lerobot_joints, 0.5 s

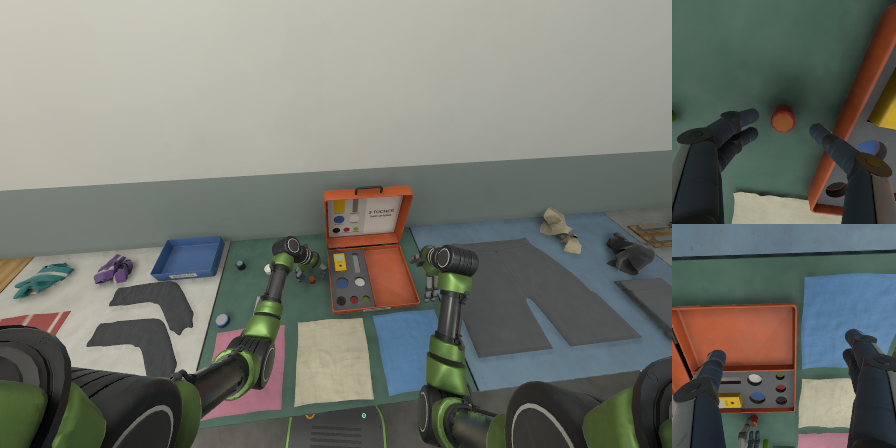R joints 12 2 119 15 -84 160, 508 -280 183, 0 0 -100, -98 -21 0, 126, tips 0 -75 146, 12 74 147, -12 74 147. L joints -3 15 78 38 -81 106, 576 124 44, 0 0 -100, 24 -97 0, 56, tips 0 37 145, 12 -35 147, -12 -36 147. Torso joints 716. Base. Camera 113 3 900, 67 3 -74, 4 -100 0
{"right_j1.pos": 11.7, "right_j2.pos": 2.0, "right_j3.pos": 118.9, "right_j4.pos": 15.0, "right_j5.pos": -83.6, "right_j6.pos": 159.9, "right_grip.pos": 100, "right_thumb_x.pos": 0.0, "right_thumb_y.pos": -74.9, "right_thumb_z.pos": 145.6, "right_index_x.pos": 11.5, "right_index_y.pos": 73.6, "right_index_z.pos": 146.7, "right_middle_x.pos": -11.5, "right_middle_y.pos": 73.6, "right_middle_z.pos": 146.7, "left_j1.pos": -3.4, "left_j2.pos": 15.0, "left_j3.pos": 78.5, "left_j4.pos": 38.3, "left_j5.pos": -81.4, "left_j6.pos": 105.6, "left_grip.pos": 44, "left_thumb_x.pos": 0.0, "left_thumb_y.pos": 37.1, "left_thumb_z.pos": 145.0, "left_index_x.pos": 11.5, "left_index_y.pos": -35.4, "left_index_z.pos": 146.6, "left_middle_x.pos": -11.5, "left_middle_y.pos": -36.2, "left_middle_z.pos": 146.9, "t1.pos": 716.1, "forward.pos": 0.0, "left.pos": 0.0, "turn_left.pos": 0.0}

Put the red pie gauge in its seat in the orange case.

{"right_j1.pos": 11.7, "right_j2.pos": 2.0, "right_j3.pos": 118.9, "right_j4.pos": 15.0, "right_j5.pos": -83.6, "right_j6.pos": 159.9, "right_grip.pos": 100, "right_thumb_x.pos": 0.0, "right_thumb_y.pos": -74.8, "right_thumb_z.pos": 145.6, "right_index_x.pos": 11.5, "right_index_y.pos": 73.6, "right_index_z.pos": 146.8, "right_middle_x.pos": -11.5, "right_middle_y.pos": 73.6, "right_middle_z.pos": 146.8, "left_j1.pos": -3.4, "left_j2.pos": 15.1, "left_j3.pos": 75.4, "left_j4.pos": 38.5, "left_j5.pos": -79.1, "left_j6.pos": 103.8, "left_grip.pos": 45, "left_thumb_x.pos": 0.0, "left_thumb_y.pos": 36.8, "left_thumb_z.pos": 145.0, "left_index_x.pos": 11.5, "left_index_y.pos": -35.8, "left_index_z.pos": 146.6, "left_middle_x.pos": -11.5, "left_middle_y.pos": -36.0, "left_middle_z.pos": 147.0, "t1.pos": 716.1, "forward.pos": -0.2, "left.pos": 0.0, "turn_left.pos": 0.0}
